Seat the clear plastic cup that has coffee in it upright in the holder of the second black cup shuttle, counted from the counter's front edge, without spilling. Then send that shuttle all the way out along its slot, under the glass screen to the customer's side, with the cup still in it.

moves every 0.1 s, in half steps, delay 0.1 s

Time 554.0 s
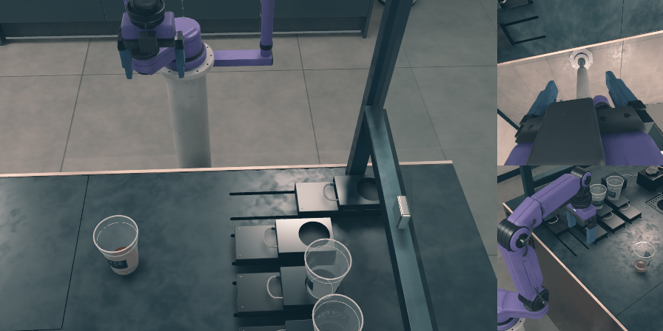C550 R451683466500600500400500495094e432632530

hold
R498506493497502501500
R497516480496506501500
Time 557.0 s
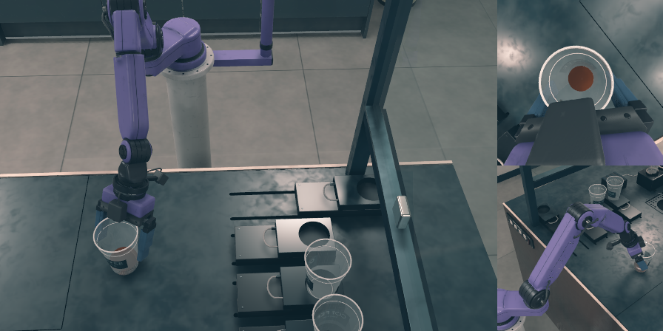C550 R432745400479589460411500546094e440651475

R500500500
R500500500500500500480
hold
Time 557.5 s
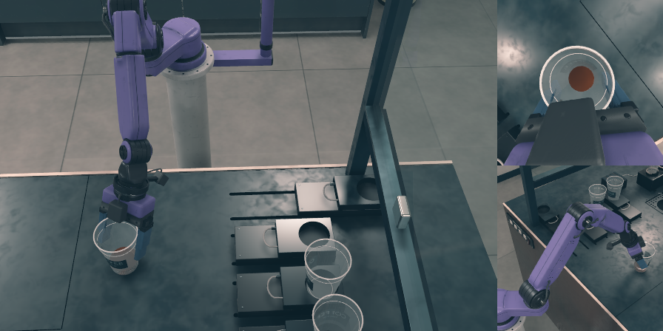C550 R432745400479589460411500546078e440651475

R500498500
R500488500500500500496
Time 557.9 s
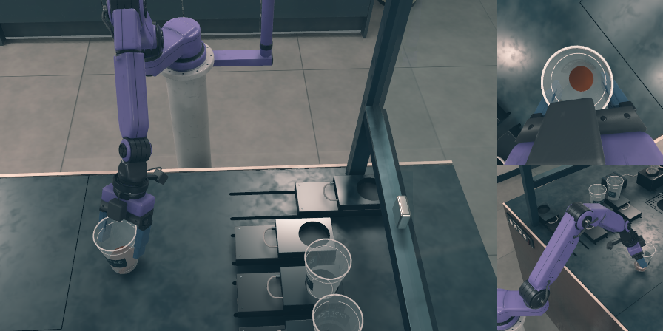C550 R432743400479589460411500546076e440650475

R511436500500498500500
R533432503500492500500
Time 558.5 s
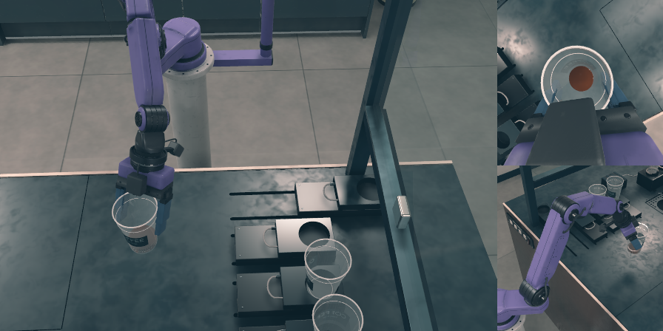C550 R448725402484589457406500535076e444643484

R607496511500476500500
R609498512500474500500
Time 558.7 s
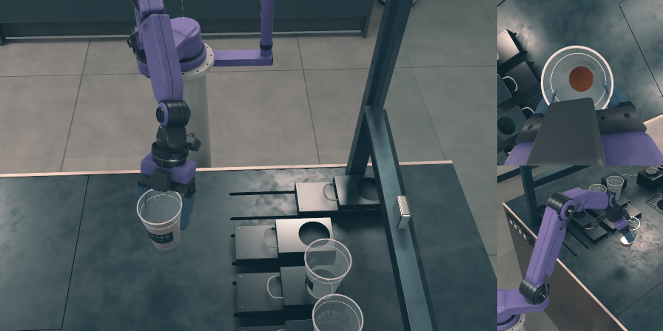C550 R459724403488589456403500526076e448642485

R607498511500474500500
R609498512500476500500
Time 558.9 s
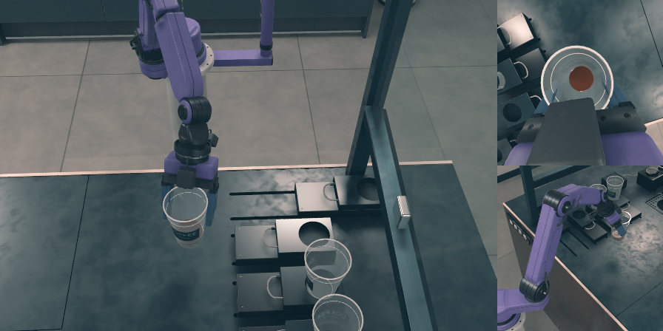C550 R471724404492589455401500516076e453642486

R609498512500476500500
R607498511500474500500
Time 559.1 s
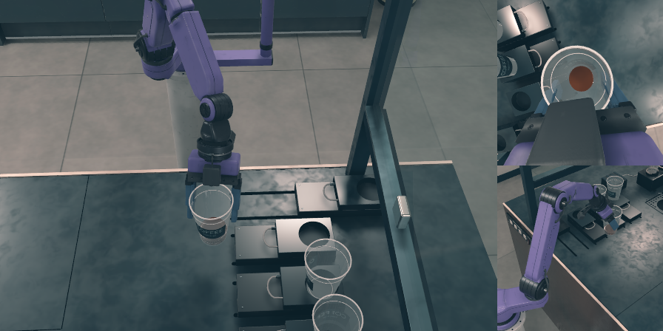C550 R484724406496589455400500507076e458642486

R609496512501474498500e540514495
R608496514501476498500
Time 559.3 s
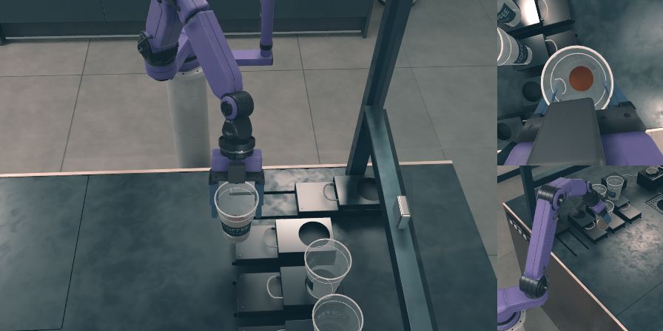C550 R496724407501589455400500497076e463643485

R604498512500476500500
R602502511500476500500
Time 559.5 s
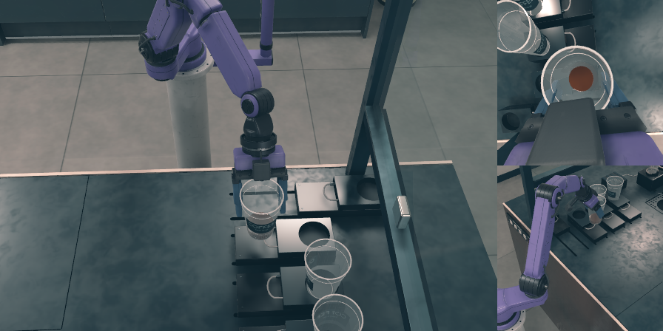C550 R508723409506589455401500488076e468645485

R598506510498480499500
R584514509498484499500
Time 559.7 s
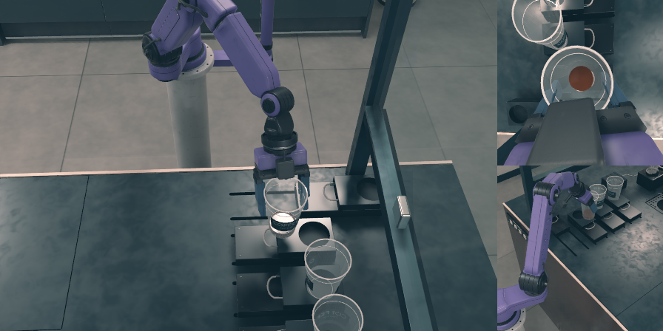C550 R519724410509589456402500479076e473646484

R568522507500490500500
R545522506501496498500
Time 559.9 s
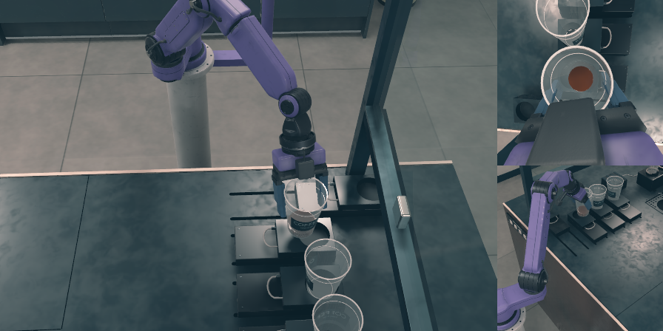C550 R527726411511589456403499474076e479648483

R528518504
R515510501500498500500
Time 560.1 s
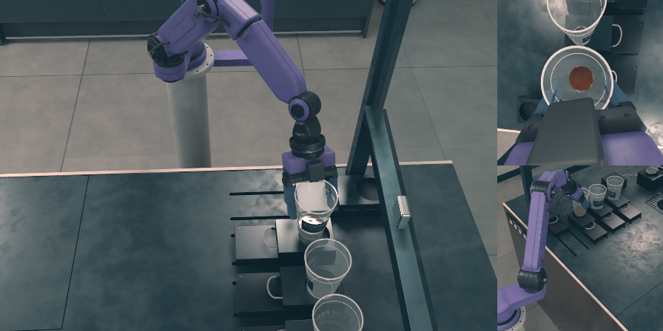C550 R532728412512589456404500473076e483650482

hold
hold
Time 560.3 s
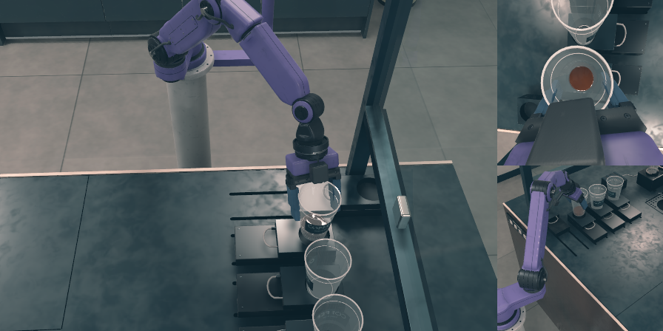C550 R533729412512589456404500472076e484651482

hold
hold
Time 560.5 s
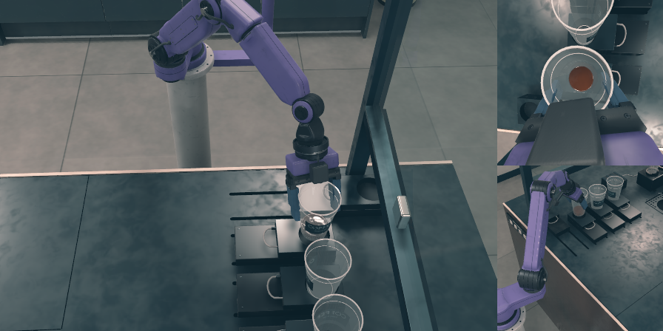C550 R533729412512589456404500472076e484651482

hold
hold
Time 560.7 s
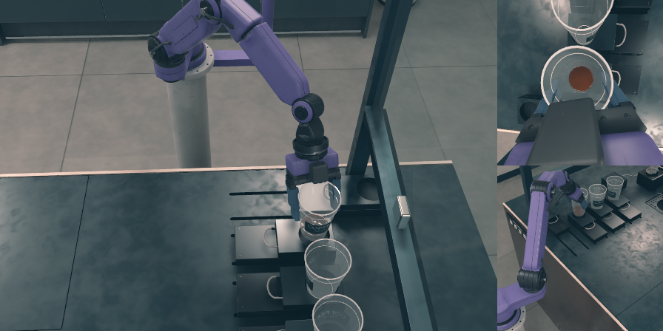C550 R533729412512589456404500472076e484651482

hold
hold
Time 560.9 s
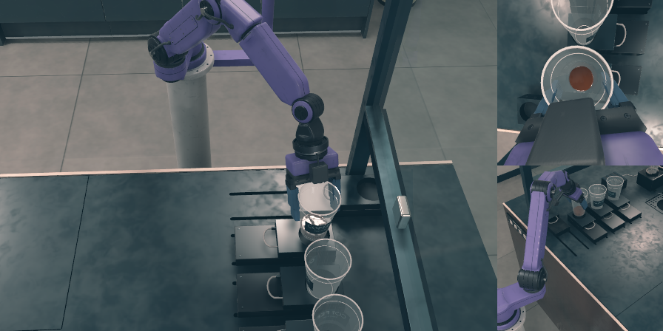C550 R533729412512589456404500472076e484651482

hold
R502510501
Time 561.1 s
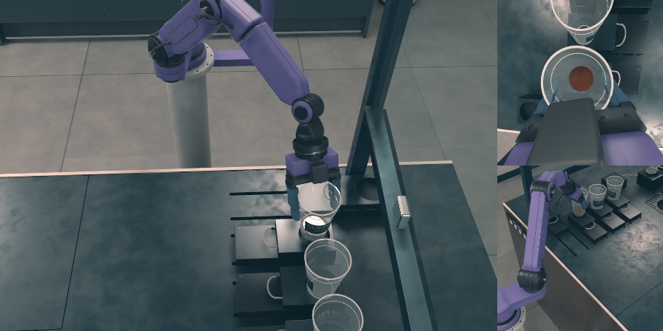C550 R533729412512589456404500472076e484651482

R503520499
R503526499
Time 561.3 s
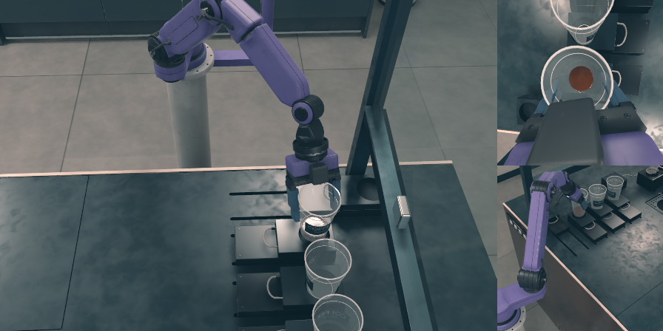C550 R533731412512589456404500472076e484651481

R502528501
R500526500
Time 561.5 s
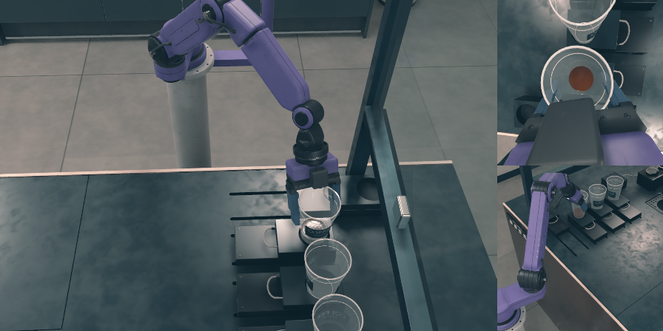C550 R534734411512589457404500472076e485653481

R500522500
R500514500
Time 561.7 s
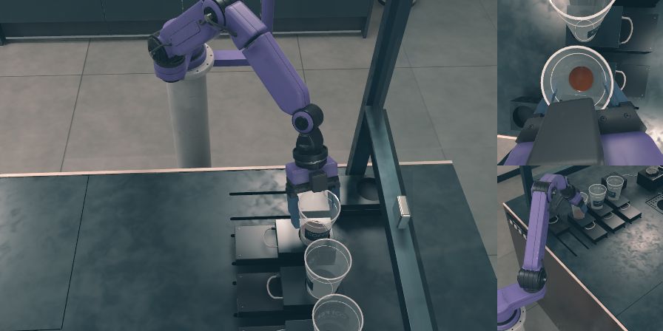C550 R534736411512589456404500472076e486654480

hold
hold
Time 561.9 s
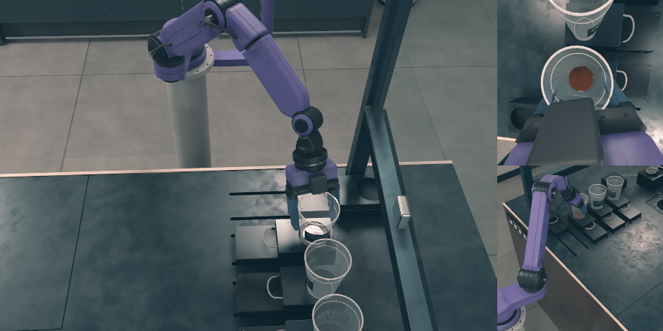C550 R534738411512589456404500472076e486654479

R500500500500500500518
hold
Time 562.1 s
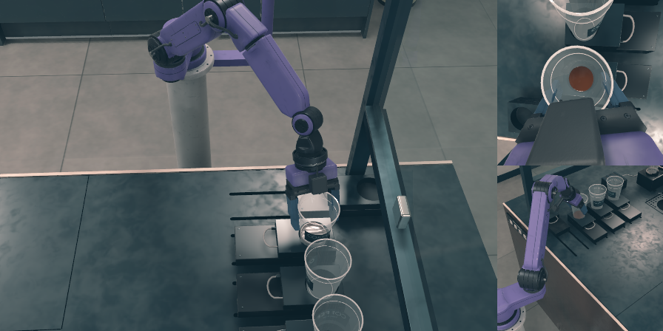C550 R534738411512589456404500472076e486654479

hold
hold
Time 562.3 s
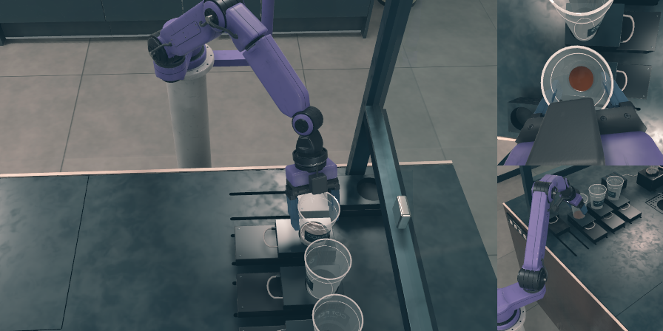C550 R534738412512589456404500472076e486654480

hold
hold
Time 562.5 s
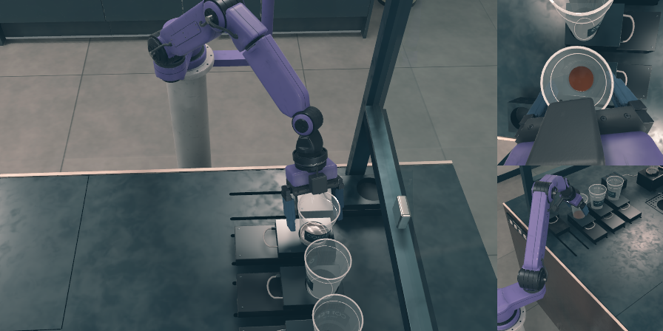C550 R534738412512589456404500472094e486654479

R497498509
R494492523
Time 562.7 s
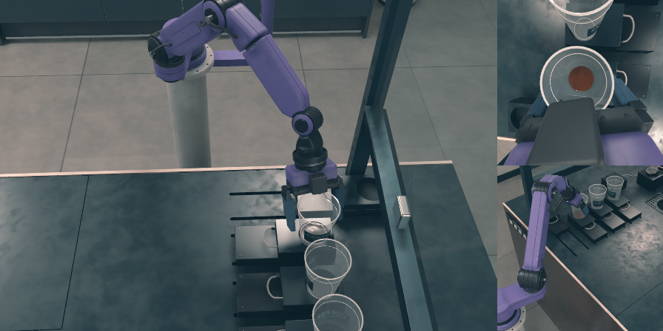C550 R534738412512589456404500472094e486654479

R489484543
R483476564
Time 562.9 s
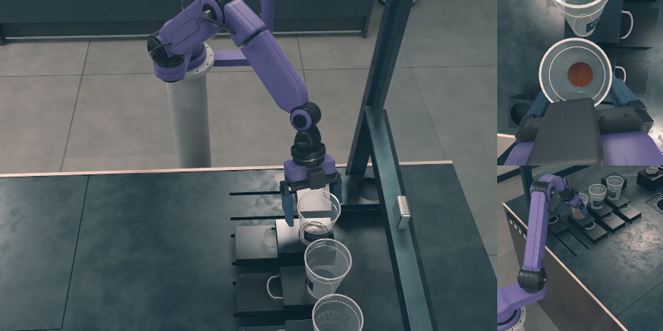C550 R533736415512589456404500472094e485653481

R481476565
R484482550
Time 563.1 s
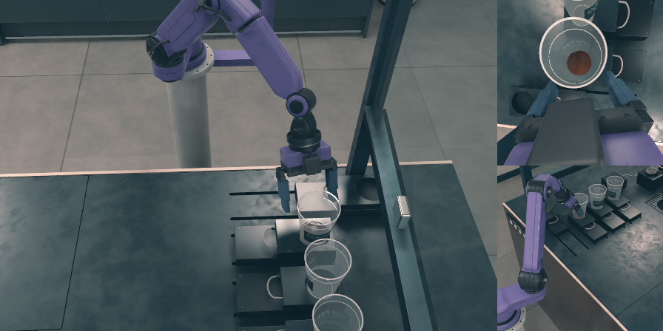C550 R531733423513589456404500472094e482648486

R491490531
R497496514
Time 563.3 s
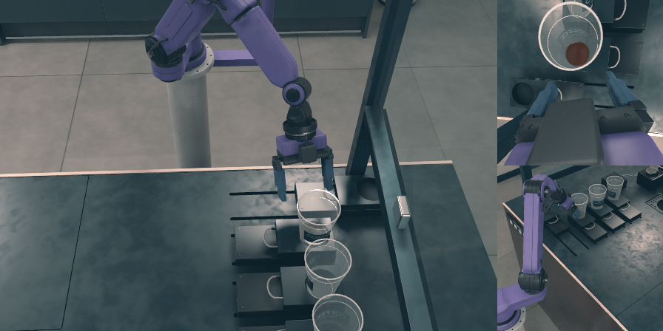C550 R529732427513589456404500472094e480645490

hold
hold
